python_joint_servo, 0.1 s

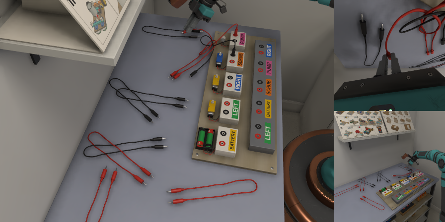R joints 45 15 93 34 61 -79, 694 -475 62, 50 19 -84, -35 94 0, 11. Camera 797 587 852, -1 -63 -78, -100 1 0
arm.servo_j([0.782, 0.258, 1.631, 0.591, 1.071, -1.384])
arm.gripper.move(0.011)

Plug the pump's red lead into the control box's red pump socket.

arm.servo_j([0.766, 0.240, 1.492, 0.419, 1.320, -1.414])
arm.gripper.move(0.000)
